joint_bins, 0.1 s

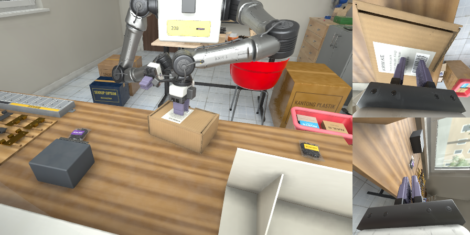R joints 3 25 -56 138 -56 -97 -27, 355 -154 117, 88 -35 -30, 28 -11 95, 7. L joints 81 20 -99 97 78 -78 -32, 494 23 94, 3 -1 -100, -93 36 -3, 28. Torso joints 288. Base. Camera 1151 102 480, -83 -12 -54, -15 99 1

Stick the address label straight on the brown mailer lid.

128 128 128 128 128 128 128 108 131 130 131 130 131 125 127 136 128 128 128 128
